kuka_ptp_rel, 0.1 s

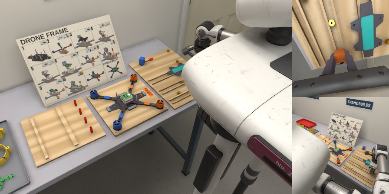R joints 95 100 -91 114 -81 86 -71, 598 -272 46, 0 0 -100, 100 0 0, 27. Torso joints 601. Base. Camera -48 486 800, 58 -41 -70, -56 -83 2

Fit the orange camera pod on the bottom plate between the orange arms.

PTP_REL {A1 0.03, A2 0.88, A3 1.27, A4 -0.14, A5 1.31, A6 0.82, A7 -0.03}
GRIP(19.0)
